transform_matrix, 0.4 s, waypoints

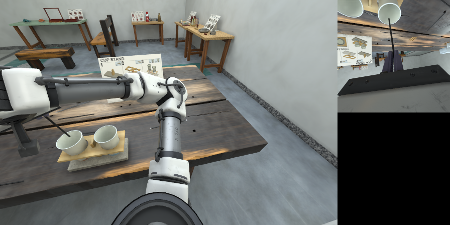R 569 282 318, 64 37 -67, -53 85 -3, 5. Base. Camera 251 -17 557, 71 -15 -69, -21 -98 0
matrix: -0.556 -0.529 0.641 0.569 -0.377 0.848 0.374 0.282 -0.741 -0.034 -0.670 0.318; gripper: 0.005
base: 0.000 0.000 0.000

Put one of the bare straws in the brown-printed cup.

matrix: -0.692 -0.516 0.505 0.585 -0.416 0.857 0.305 0.293 -0.590 0.001 -0.807 0.244; gripper: 0.000
